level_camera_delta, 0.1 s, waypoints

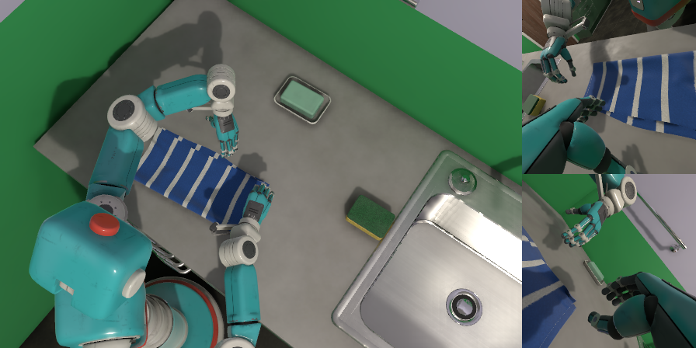R 2 1110 347, 18 84 52, 27 -55 79, 24, tips 10 14 82, 13 47 83, 3 48 82, -8 48 80, -19 50 72. L -93 1106 487, -31 94 14, -41 -26 87, 63, tips 10 16 77, 14 -77 77, 2 -78 79, -9 -78 76, -18 -73 64. Camera 2091, 1 94 34, 100 -1 0

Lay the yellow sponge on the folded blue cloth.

R500495470498500500501t500500500i500499500m500501500r500500500l500500500 L560500470486449504500t500500500i500500500r500500500l499499499
